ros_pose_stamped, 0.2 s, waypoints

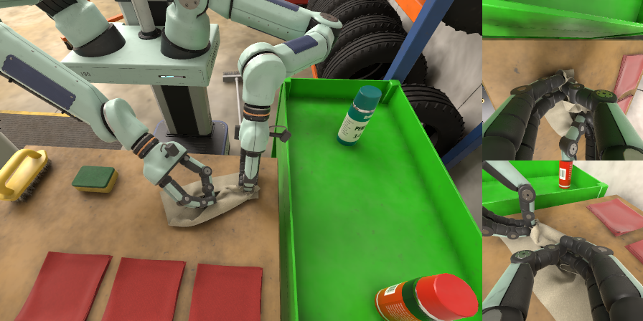R 607 320 830, 34 74 -57, 91 -42 0, 0, tips 0 -3 173, 15 4 177, -15 4 176. L 555 417 825, 44 -7 -90, 90 4 43, 0, tips 0 10 176, 15 -7 178, -15 -6 178. Camera 872 433 1345, -60 -6 -80, -8 100 -2
right_pose: {position: {x: 0.6074, y: 0.3203, z: 0.8298}, orientation: {x: -0.748, y: -0.477, z: -0.389, w: 0.249}}
right_gripper: {position: 0.0000}
right_thumb: {thumb_x: 0.0000, thumb_y: -0.0032, thumb_z: 0.1734}
right_index: {index_x: 0.0152, index_y: 0.0040, index_z: 0.1765}
right_middle: {middle_x: -0.0152, middle_y: 0.0038, middle_z: 0.1765}
left_pose: {position: {x: 0.5545, y: 0.4173, z: 0.8250}, orientation: {x: 0.679, y: 0.699, z: 0.131, w: 0.185}}
left_gripper: {position: 0.0000}
left_thumb: {thumb_x: 0.0000, thumb_y: 0.0097, thumb_z: 0.1761}
left_index: {index_x: 0.0152, index_y: -0.0068, index_z: 0.1775}
left_middle: {middle_x: -0.0152, middle_y: -0.0056, middle_z: 0.1777}

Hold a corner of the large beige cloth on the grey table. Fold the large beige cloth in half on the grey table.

right_pose: {position: {x: 0.6054, y: 0.3137, z: 0.8286}, orientation: {x: -0.748, y: -0.477, z: -0.388, w: 0.249}}
right_thumb: {thumb_x: 0.0000, thumb_y: 0.0180, thumb_z: 0.1604}
right_index: {index_x: 0.0152, index_y: -0.0147, index_z: 0.1665}
right_middle: {middle_x: -0.0152, middle_y: -0.0148, middle_z: 0.1665}
left_pose: {position: {x: 0.5547, y: 0.4175, z: 0.8235}, orientation: {x: 0.678, y: 0.699, z: 0.130, w: 0.185}}
left_thumb: {thumb_x: 0.0000, thumb_y: -0.0183, thumb_z: 0.1597}
left_index: {index_x: 0.0152, index_y: 0.0144, index_z: 0.1664}
left_middle: {middle_x: -0.0152, middle_y: 0.0164, middle_z: 0.1662}
